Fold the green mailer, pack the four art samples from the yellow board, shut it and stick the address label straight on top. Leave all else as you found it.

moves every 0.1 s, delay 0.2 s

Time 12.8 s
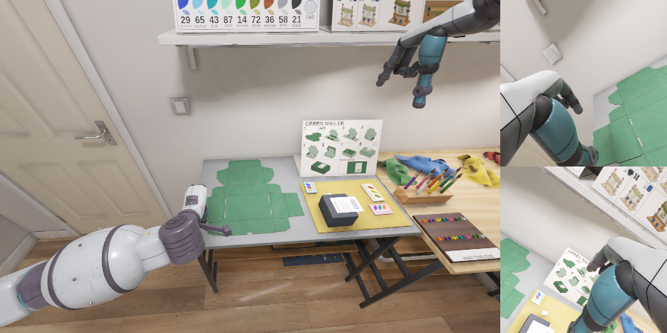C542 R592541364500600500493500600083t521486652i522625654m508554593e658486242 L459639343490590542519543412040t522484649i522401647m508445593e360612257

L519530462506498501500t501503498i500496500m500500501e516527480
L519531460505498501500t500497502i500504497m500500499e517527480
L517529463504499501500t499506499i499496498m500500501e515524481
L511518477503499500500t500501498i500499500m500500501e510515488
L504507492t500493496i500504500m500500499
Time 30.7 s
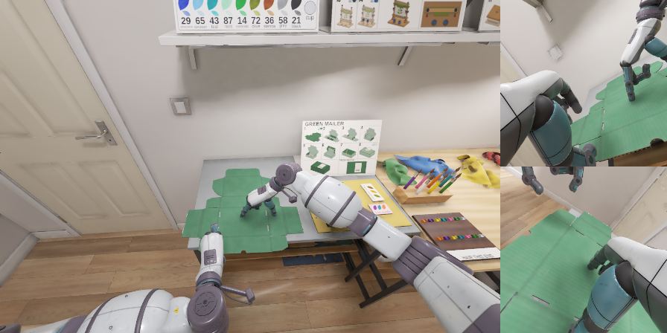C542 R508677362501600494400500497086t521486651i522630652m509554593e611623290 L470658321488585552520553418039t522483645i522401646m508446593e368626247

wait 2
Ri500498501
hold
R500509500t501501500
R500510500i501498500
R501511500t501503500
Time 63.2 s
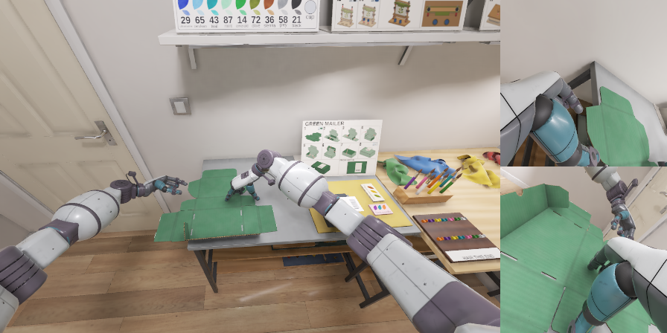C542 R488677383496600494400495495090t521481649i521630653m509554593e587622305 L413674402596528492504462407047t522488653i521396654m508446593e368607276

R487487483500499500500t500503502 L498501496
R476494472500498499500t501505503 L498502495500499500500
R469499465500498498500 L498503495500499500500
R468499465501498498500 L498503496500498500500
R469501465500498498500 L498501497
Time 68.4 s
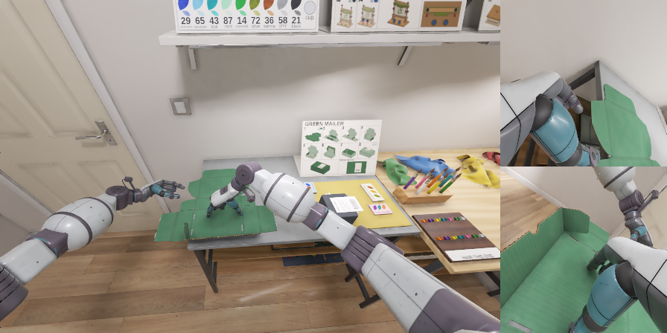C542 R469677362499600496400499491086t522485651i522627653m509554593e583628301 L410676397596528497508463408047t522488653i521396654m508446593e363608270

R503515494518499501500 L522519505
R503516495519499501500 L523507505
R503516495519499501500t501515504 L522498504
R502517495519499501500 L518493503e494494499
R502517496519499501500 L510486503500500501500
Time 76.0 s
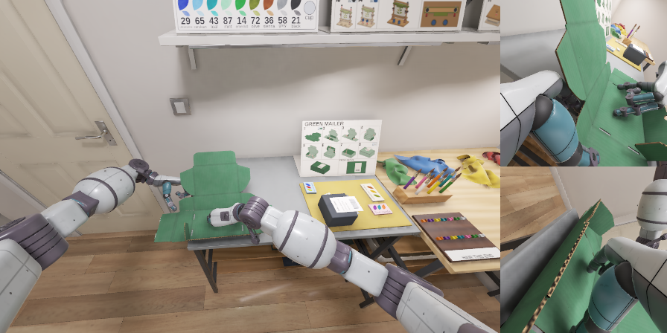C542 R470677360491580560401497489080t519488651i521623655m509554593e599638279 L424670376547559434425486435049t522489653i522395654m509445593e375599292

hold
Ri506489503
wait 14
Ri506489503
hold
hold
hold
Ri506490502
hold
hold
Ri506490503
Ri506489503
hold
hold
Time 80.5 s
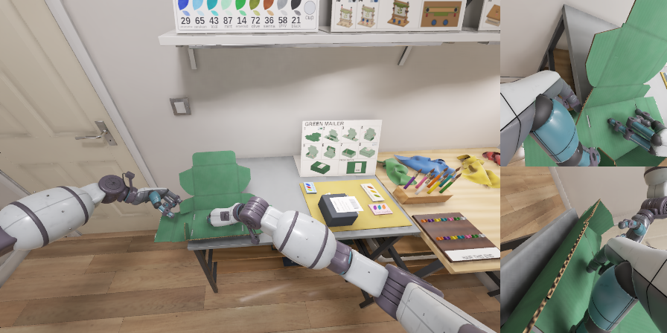C542 R470676359491580560401496490080t519489651i522623654m509554593e599638279 L424662360581543461491444418049t522489653i521394654m509446593e343583257

L517496496489483501500
L517497499490483501500
L517499500490483501500
L517500501490484500500
L518500502489484501500
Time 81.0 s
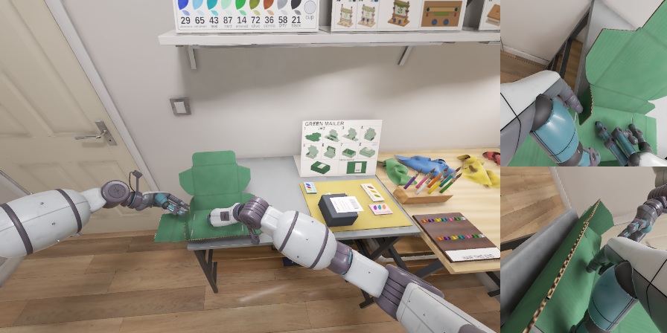C542 R470676359491580560401496490080t519489651i522623654m509554593e599638279 L433659358590539479514429431048t522489653i521395655m509446593e340576255

L518500503489484501500i501501499
L517501505489483502500
L516503506489484503500
L516503508489484503500i500499500
L517503508489484503500e508498518
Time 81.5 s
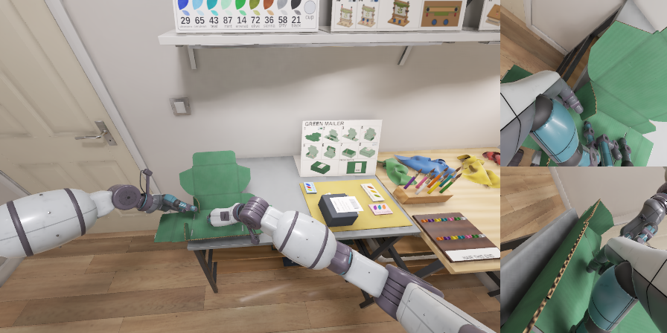C542 R470676359491580560401496490080t519489651i522623654m509554593e599638279 L442658359592539499534419452048t522489653i522396654m509446593e340574259

L517506509490483504500
L517508511492483505500i500499500
R502515502 L518513513494483506500
L515512513497485505500i500499500
L504506504501495503500
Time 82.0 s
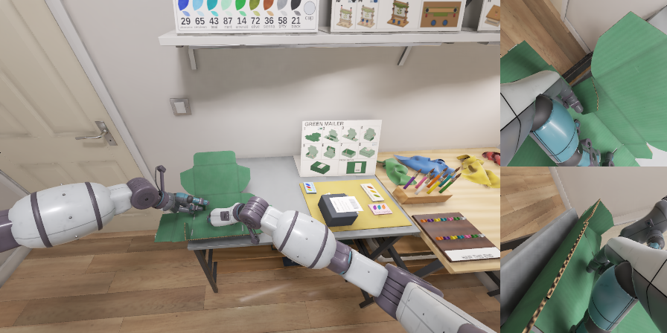C542 R470677360491580560401496490080t519489651i522623654m509554593e598638279 L450661364587546519550416478048t522489653i522395654m509446593e345576268

L491498492504505500500
Ri505489503 L482494486506512499500
L480494485507514498500i500499500
L480497489509515498500e486487478
L480500492511515498500e488488480
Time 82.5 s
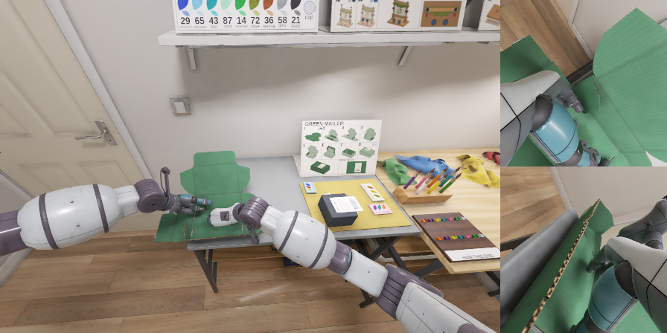C542 R470677360491580560401497490080t520489651i522623654m509554593e598638279 L449661363585548521552418475048t522489653i522395654m509446593e344575266

L479501495512515498500
L479502495513515498500
L479503497513514498500
Ri505490502 L479504498514513498500
L480504502515513499500
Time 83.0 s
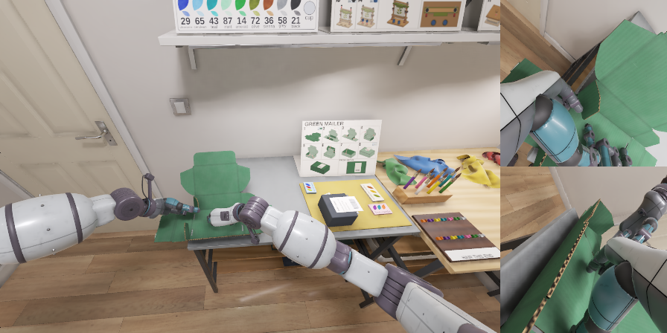C542 R470677360491580560401497489080t519489651i522623655m509554593e599638279 L439660357590543505538426445049t522489653i522394654m509446593e338570254

L480505504515512499500
L480505505516512499500
Ri505489503 L480507504516512499500t500501500
L482508503516512498500t500502500i500499500
L483509501515512496500t500501500i500500501
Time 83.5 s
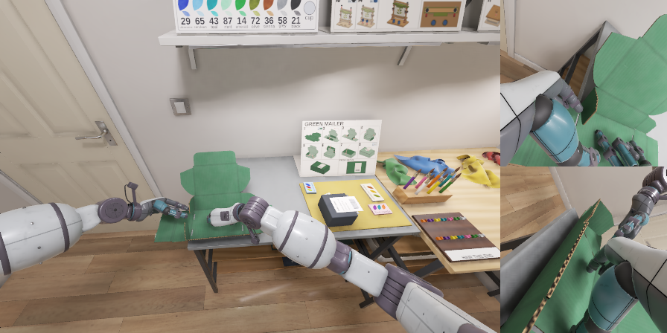C542 R470677360491580560401497489080t519489651i522623654m509554593e599638279 L429661357591541496522444420049t522489653i522394654m509446593e337575247

L483510499515511495500t500503500i500497500
L482510498516511495500t500501500i499500500
L483511498516511495500t500504500i500497499
L484511499515512495500t500501500i500499500e515538490
L485511499515512495500t500505500i500495500e520543492
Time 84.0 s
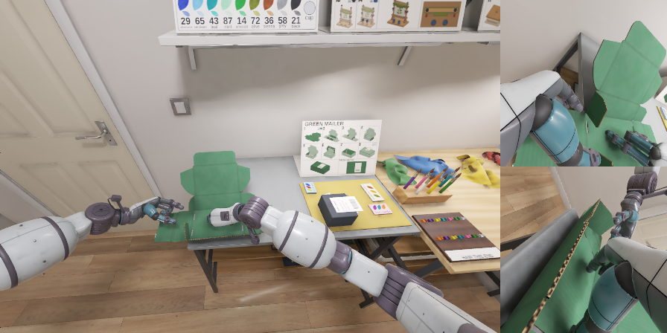C542 R470677360491580560401497489080t519489651i522623654m509554593e599638279 L421665356592538488501467406052t522491653i521393655m509446593e340590239

L484511498515512495500t500500501i500500501e522542495
L484510498515512495500t500503500i500497500e524540500
L485511498514512495500t500504500i500496500e523535505
L491508499509508496500e516522506
Le507509504
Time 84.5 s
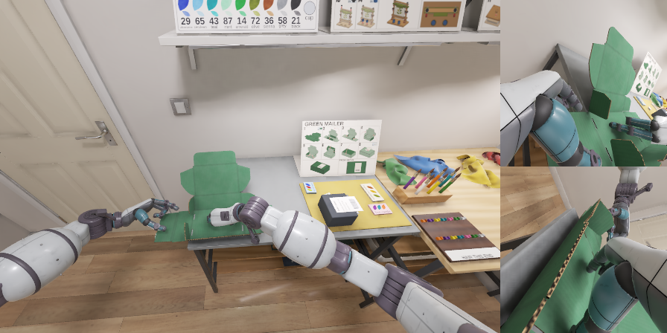C542 R470677360491580560401497489080t519489651i522623654m509554593e599638279 L412669355591535479480495402057t521495653i521389655m509446593e351609238

hold
L501503501
hold
hold
hold
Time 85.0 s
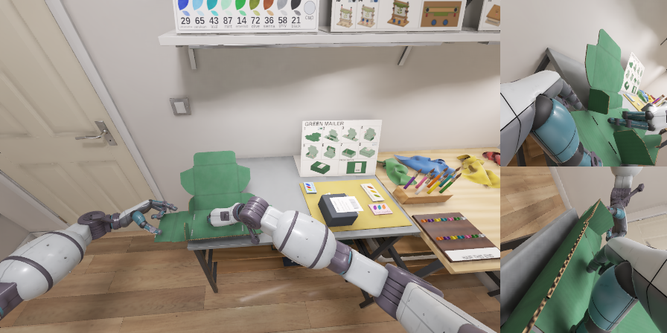C542 R470676360491580560401497489080t519489651i522623655m509554593e599638279 L411670354591534476475501403062t521498653i521385655m509446593e352612238

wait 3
Lt500502500i501497499m500499501
Lt500514498i502483494m499492517
Lt498529492i505468486m497461542
Lt499537484i507462479m497422542
Lt501532480i507474484m498411521
Ri506489503 Lt501519484i504484488m500435501
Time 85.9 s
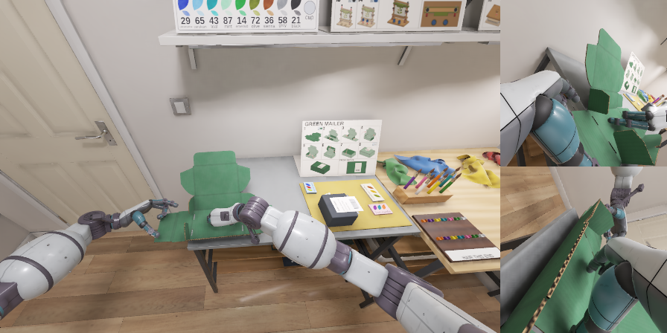C542 R470676360491580560401497489080t519489651i522623655m509554593e599638279 L411670354591534476475500403119t520525647i526356642m506412634e352612238

hold
Lt500503496m501484494
hold
hold
Lm500498499
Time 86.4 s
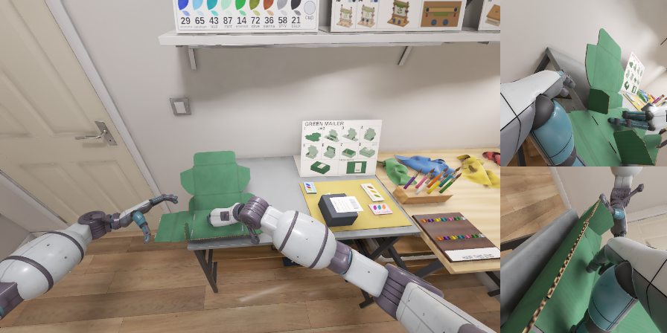C542 R470676360491580560401497489080t519489651i522623655m509554593e599638279 L411670354591534476475500403119t521544631i530340631m506343633e352612238

hold
Ri506490502
hold
hold
hold
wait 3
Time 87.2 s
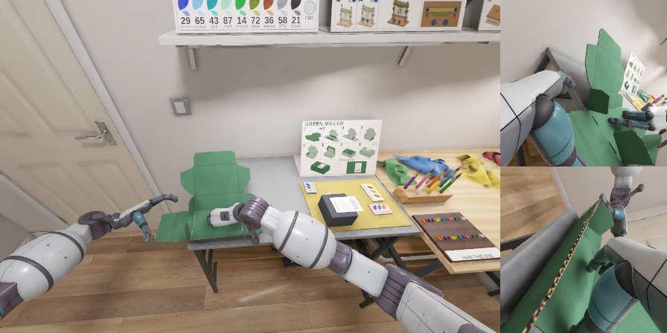C542 R470676360491580560401497490080t519489651i522623654m509554593e599638279 L411670354591534476475500403119t521545630i530340630m506339631e352612238

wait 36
R502515502497501496500 L516506515498498497500
R502514503496501496500 L532511527496497494500
R502514503496501496500 L541512527496497494500
R502514503496501496500 L537508520497498497500e516513514
R502514502496501496500i505489503 L534504510e509507507
R502514502495501496500 L531502503e505505502
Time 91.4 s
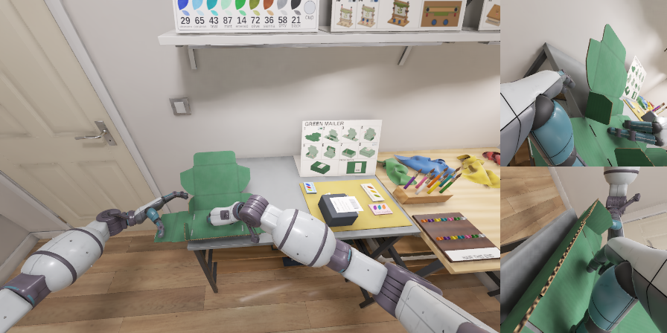C542 R469676359491582557401497490080t520489651i522624654m509554593e598637280 L424673362594527478478497403119t521545630i530340630m506339631e360619245

R502515502495501496500 L525503495500499500500e500503493
R502514503496501496500 L518501490501498501500
L510501484502497503500
L505499480502496504500
L503499478502496504500
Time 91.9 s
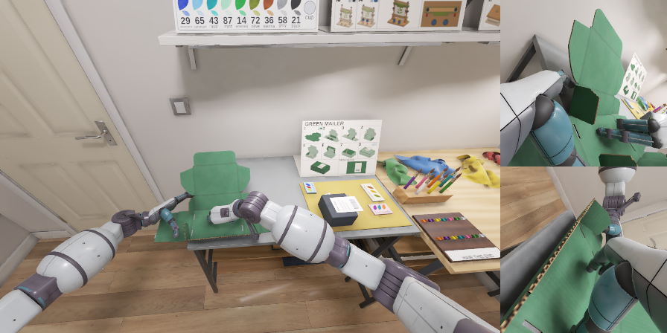C542 R470676360492585553401497490080t519489651i522624654m509554593e598637282 L436673359594529480480498402119t521545630i530340630m506339631e360620241

L504499478502496503500
L506500482502494502500
L508501486501490502500i501501501
L511501492501486501500i501502501
L512501496501484500500t500498501m500502502e505510470
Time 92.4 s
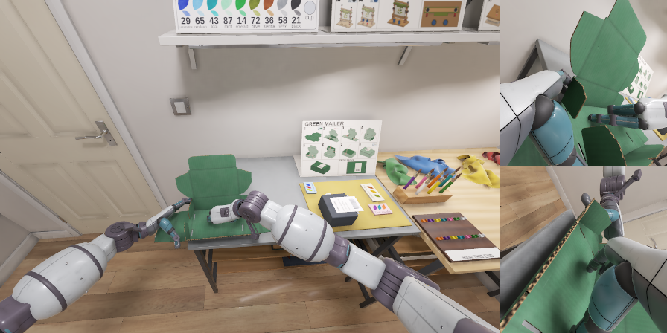C542 R470676360492585553401497490080t519489651i522624654m509554593e598637282 L438672350593534490489501401119t521545630i530339629m506340631e355617230

L507500501500489499500t500499500m500501500e506509480
L501498504499495499500t500497502i500503502m500501500
L496497507499498500500t500495503i499505503m500501500
L497498506499499500500t500493505i499506504m500502501
L497498505499499500500
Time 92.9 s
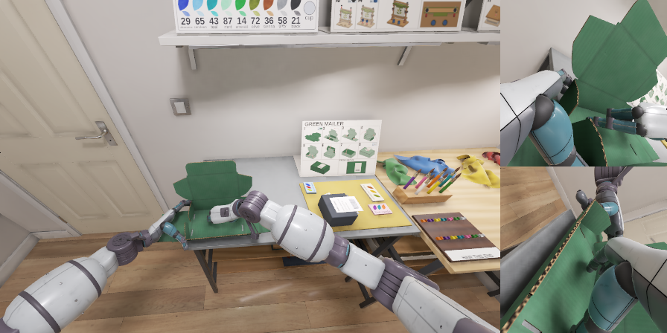C542 R470676360492585553401497490080t520489651i522624654m509554593e598637282 L441671350594534506507500400119t521543631i530342631m506341632e355618220

L498498505498499500500t501494504i500504503m500503502
L497497506498499500500t501495504i500503503m500503502
L497497506498499500500
L497498506m500502502
L498498506498499500500t502501500i501500501m500500502
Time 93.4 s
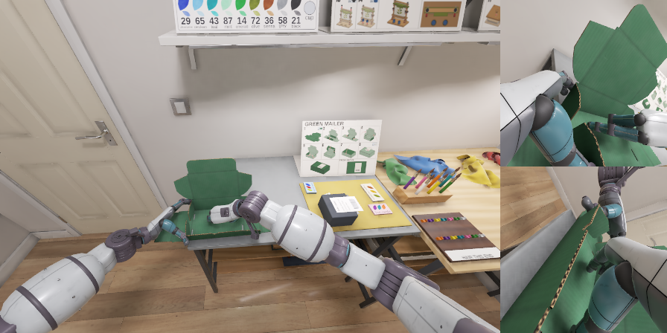C542 R470676360492585553401497490080t520489651i522624654m509554593e598637282 L440669352594535507508498400119t520536636i529347635m506345634e353615222

L498499504t502500500m500500502
Ri504489503 L499500503499499500500i501501501m500501501
L499501501500499500500t501498501m500502501
Lt501497502i500503502
hold
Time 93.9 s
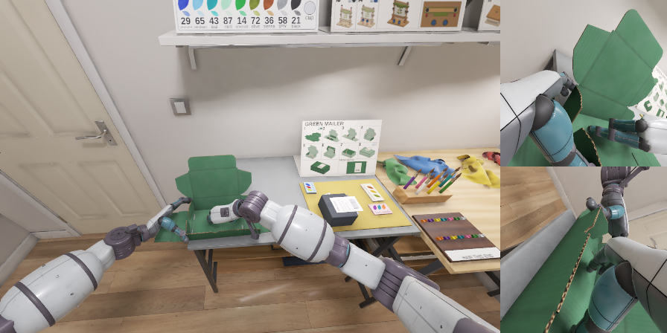C542 R470676360492585553401497490079t519489651i522624654m509554593e598637282 L439668353594535507509497400119t520537636i530347636m506346637e352614224

Lt501496503i500503502m500501501
Lt501496503i500503502m500502501
hold
Lt501500500i500501501m500500501
L501502502i500501501
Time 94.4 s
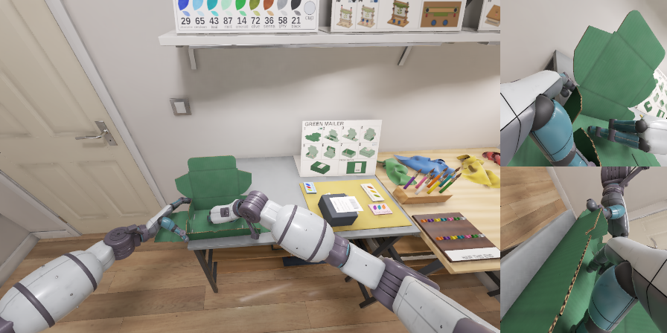C542 R470676360492585553401497490079t519489651i522623655m509554593e598637282 L439668353594535507509497400119t520534638i529348637m506348638e352614223

Lt501500500
hold
Lt501499502m500501500
hold
Li500502501
hold
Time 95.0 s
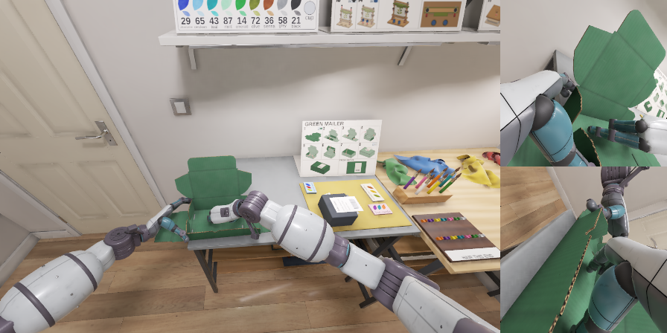C542 R470676360492585553401497490079t519489651i522623655m509554593e598637282 L439668353594535507509497400119t520535638i529348638m506348638e352614223

hold
hold
hold
hold
Ri504490502 Li501502501
hold
hold
hold
Ri504489503
Lt500499500
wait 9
Li500502501
Lt501499501
hold
hold
hold
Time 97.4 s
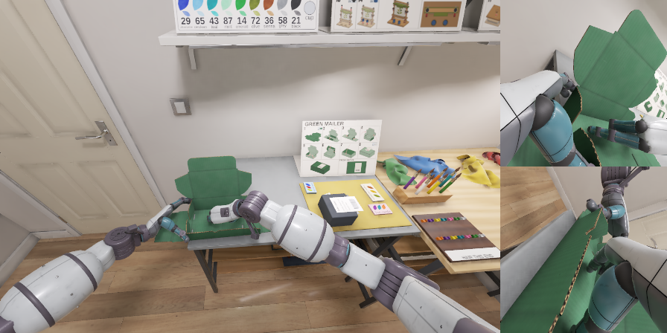C542 R470676360492585553401497490079t519489651i522623655m509554593e598637282 L439668353594535507509497400119t520535638i530349638m506348638e352614223

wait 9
Ri505489503
hold
hold
hold
hold
hold
hold
hold
hold
Ri504490502
hold
hold
hold
Ri505489503
hold
hold
hold
hold
Lt501500500i500501500
Lt500500499i500499500
Lt500500498i500499499m500499499
Lt500500499i500499499m500498499
Lt500501499i500499499m500498498
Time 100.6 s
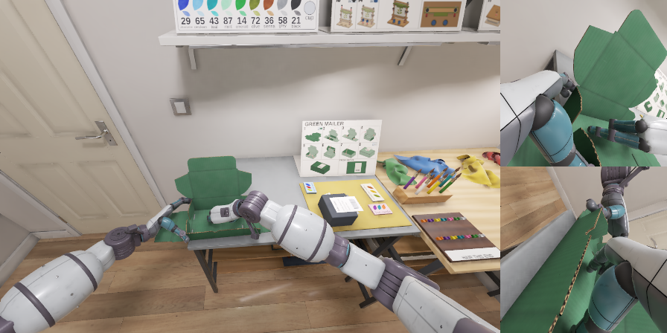C542 R470676360492585553401497490080t519489651i522624654m509554593e598637282 L439668353594535507509497400119t520536637i530348637m506348638e352614223

Lt501504497i500496496m500496496
Lt501505496i500495495m500496496
Lt501504496
Li500498497
hold
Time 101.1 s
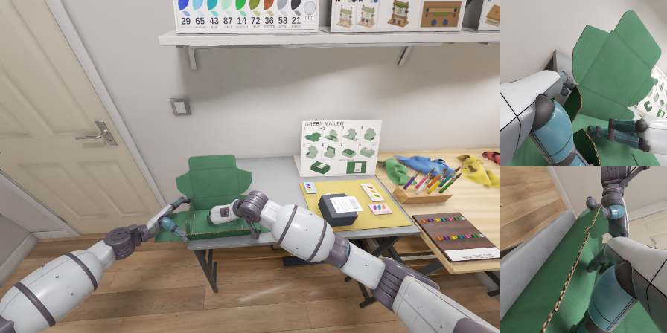C542 R470676360492585553401497490080t519489651i522624654m509554593e598637282 L439668353594535507509497400119t520540633i530343633m506344634e352614223

L500501501i501500500
L501500502
L501499502500501500500i501501501
L501499502501501500500i501502502
Lt502500500
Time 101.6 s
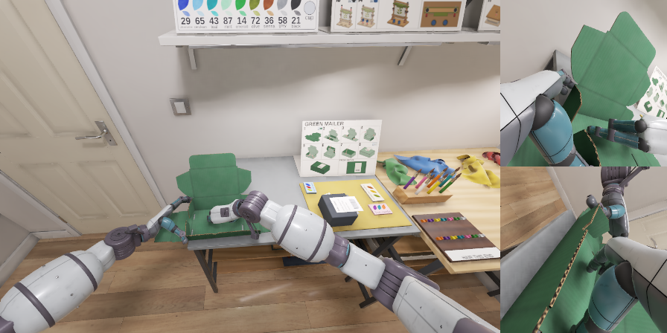C542 R470676360492585553401497490080t519489651i522624654m509554593e598637282 L440668354594535507509497400119t519541632i530342631m506343633e352614224

L501501501
Lt503500500i501499500m500499500
Ri504489503 Lt502497504i500498499m500502503
Lt502493508m500506507
Lt501489510m500510509
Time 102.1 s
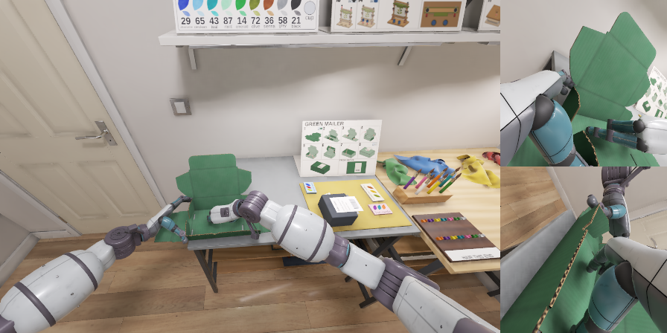C542 R470676360492585553401497490080t519489651i522624654m509554593e598637282 L440667353594534507508498400119t520541632i530341631m506342634e352614223

Lt501487510m500511509
Lt502494506m500511509
L502502502t501500498i500502501m500500499
Ri504490502 Lt501500498i500503502m500500497
Lm500498496
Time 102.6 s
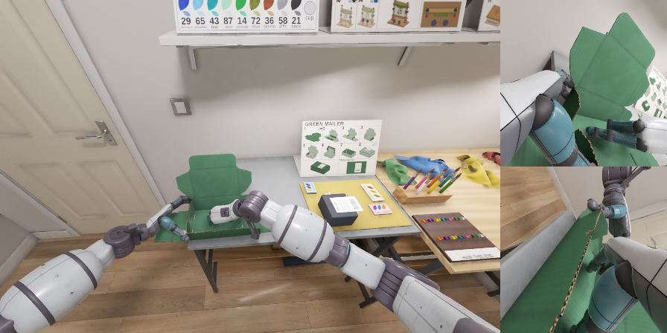C542 R470676360492585553401497490079t519489651i522623655m509554593e598637282 L440667354594534506507498400119t520534641i530340631m506353645e352614224

Lt501495504i500504503m500501500
hold
Li500502502
Ri505489503
hold
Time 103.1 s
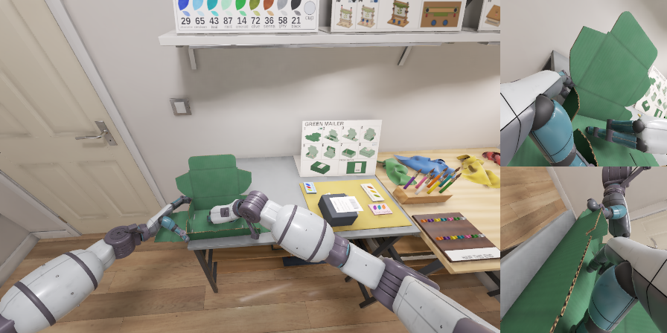C542 R470676360492585553401497490080t519489651i522624654m509554593e598636282 L440667354594534506508498400119t520534639i530344633m506352642e352614224

Lt501498501
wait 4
Lm500502501
hold
hold
Li500502501
Lt501498502
Lt501497502
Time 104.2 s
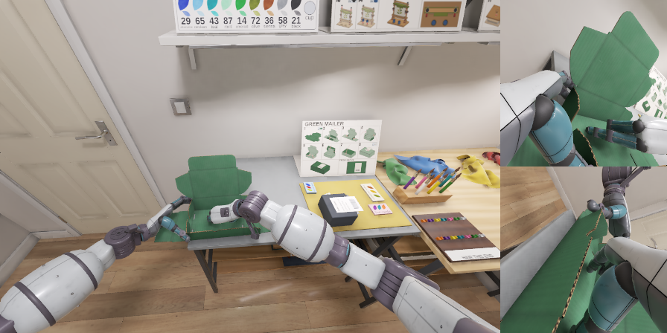C542 R470676360492585553401497490080t519489651i522623654m509554593e598637282 L440667354594534507508498400119t520534640i529344634m506352643e352614224

Lt501496502i500502501
Lt500495503m500502501
Li500503502m500503501
hold
Lt500496502i500503502
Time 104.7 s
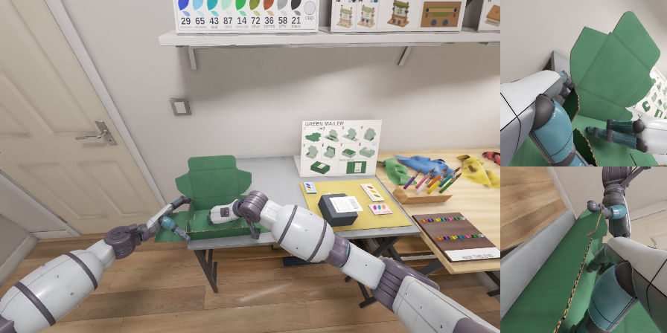C542 R470676360492585553401497490080t519489651i522623654m509554593e598637282 L440667354594534507508498400119t520532641i529346634m506353643e352614224

Lt500496502m501503501
Lt500495502i500503501m501504501
Lt500496502i500503501
Lt500496502i500503502m500504502
Lt500496502m500504502
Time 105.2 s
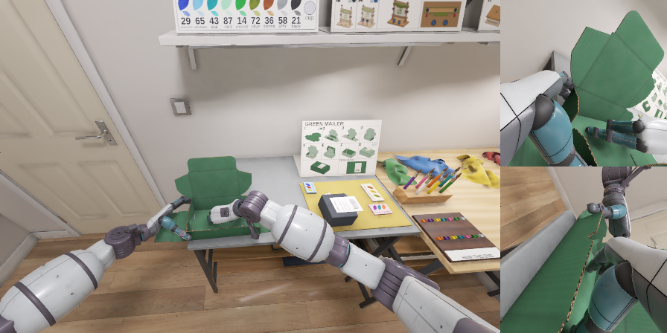C542 R470676360492585553401497490080t519489651i522623654m509554593e598637282 L440667354594534507508498400119t520529643i529349636m506355643e352614224

hold
Lt500496502i501502502m500504502
Lm500504502
Lt499496502
Lt499495502i500502501m500505502
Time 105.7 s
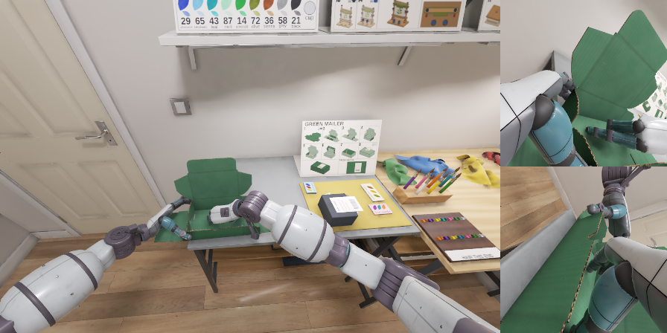C542 R470676360492585553401497490080t519489651i522623654m509554593e598637282 L440667354594535507508498400119t521527644i530351638m506357645e352614224

Li500502501m500505502
Li500503502
Lm500505502
Li500502502
Lt500495502i500502502
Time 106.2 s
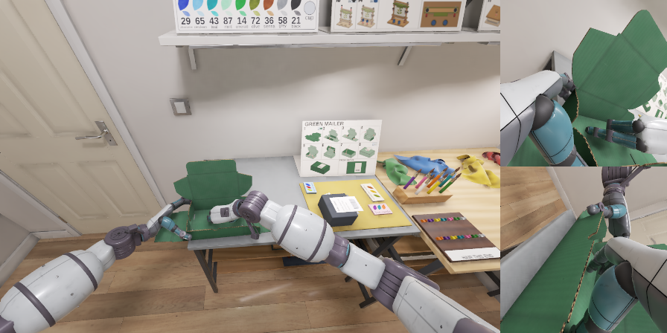C542 R470676360492585553401497490079t519489651i522623654m509554593e598637282 L440667354594535507508498400119t520526644i530354640m506358646e352614224

Li500502502m500505503
Lt499494502i500503502
Lt499494502m500506503
Lt499494503i500503502
Lt500493503
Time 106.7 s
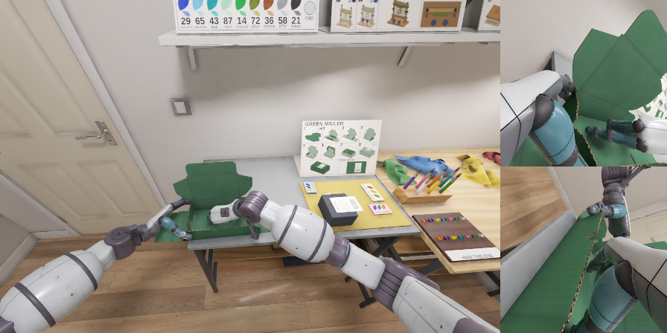C542 R470676360492585553401497490079t519489651i522623654m509554593e598637282 L440667353594535507509498400119t520524645i530357643m506360648e352614223

Lm500505502
Lt500492503i500502501m500505502
L500502502m500506502
L501502499t500492503
L502503497
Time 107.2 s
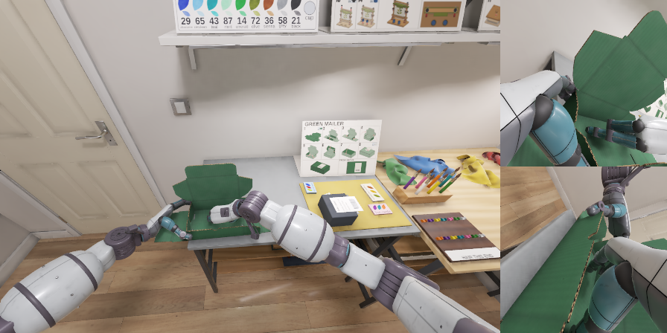C542 R470676360492585553401497490079t519489651i522623654m509554593e598637282 L440667353594535508509498400119t520523646i530359644m506361649e352614223

L502503495i500501501m500506502
L503503495i500502501m499508502
hold
Li500505502
hold
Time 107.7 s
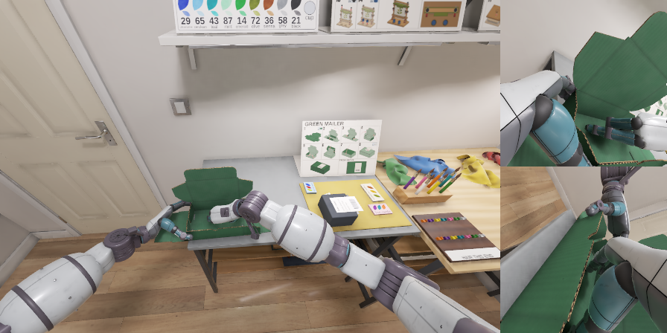C542 R470676360492585553401497490080t519489651i522623654m509554593e598636282 L440667352593535508509498400119t520519647i530358644m506358649e352614221

Li500506503
hold
Li500507503
hold
hold
hold
hold
Lm499509502
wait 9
Lm500508502
hold
hold
hold
hold
hold
hold
hold
Lm499508501
hold
hold
hold
Lm499507502
hold
hold
Ri504489502
hold
hold
Ri504489503
hold
hold
hold
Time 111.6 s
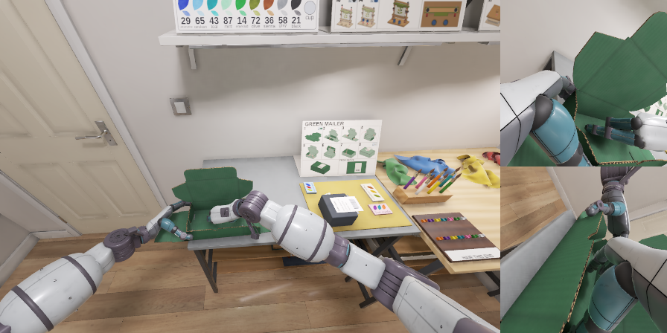C542 R470676360492585553401497490080t519489651i522624654m509554593e598636282 L440667352594535508509498400119t520519647i530358645m506358648e352614221

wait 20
R501504502 L502503501
R503493502498501497500t506508503i504482504 L502503504t500495501i500508503m499508502
R511486505496502498500t505505501i503486503 L502503504i500508503
R523484508495504500500t502507502i501489502 L503502503t499492502m499506501
R539488512492506502500t497497500i497511498 L509502508
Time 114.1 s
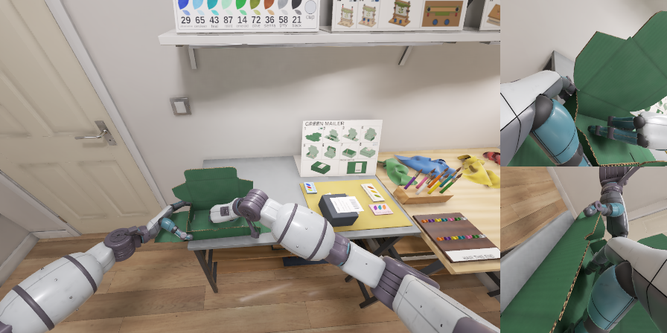C542 R472673360494586551400498491068t525494653i525609658m509554593e599635283 L441667352594534507509498400119t521521647i530361646m506361649e353615221

R550494514489507504500t496498500i496513497 L516502516499501500500m500506501
R557497517488507505500i497513497 L520503521
R557499517487507505500t498502500i498504498 L521503523499501500500
R557499516487508505500i499503499 L520503522e508504527
R556498516488508505500t500505501i500501500m500500499 L520502521499501500500e508503527
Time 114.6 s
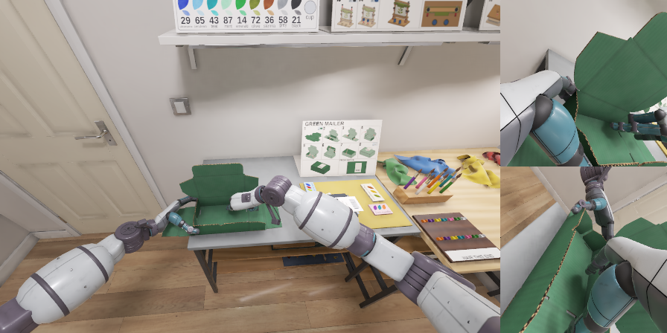C542 R495669366493593536400491503073t521493653i522619656m509554593e615626281 L448667360594534506507498400119t521520647i531361646m507360649e355617231

R556498516488508505500t500501500i500505499m500500499 L519502520e509503526
R556498517488507505500t500504500i500502499m500501500 L520503521e510503526
R557498516487507505500i500497499m500500501 L521503521500501500500e511503526
R557499517488508505500t500503500i500492499 L520503522e512503526
R555499519490509505500t500504500 L520503521e512503525
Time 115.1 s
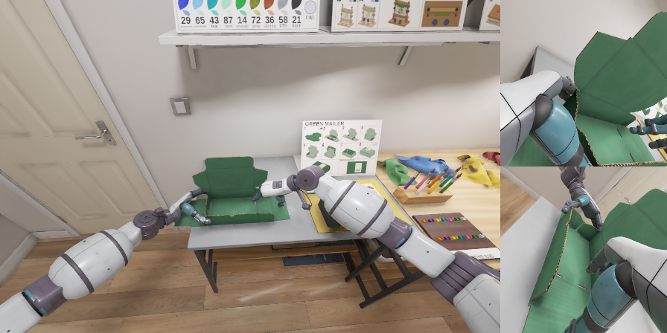C542 R524668374487598517403484518068t521498654i522618656m508555593e629617278 L458667371594534504505498400119t521520647i531361646m507360649e361619244

R552500522492510505500i500501499 L518502520e512503523
R547501529495512504500t500503500i500500499 L513502513
R541502536498514503500t500499500i500498500m500500499
R526503543500512502500t500504500i500493500m500500498 L500502500499500500500
R511502545501507500500t500500499i500499500m500500499 L499502499
